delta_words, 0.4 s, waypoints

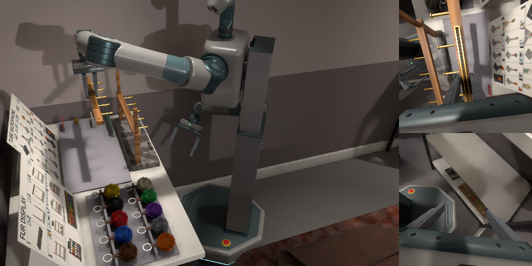R -51 1187 1649, -36 80 -47, -89 -14 44, 128. L -451 751 1435, -1 100 0, -93 -1 -37, 28. Base. Camera 1828, 3 54 84, 100 -5 0

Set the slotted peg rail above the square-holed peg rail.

R right 0 tipaway 0 L right 75 up 75 away 49 tipaway 0 close 28 B500500500
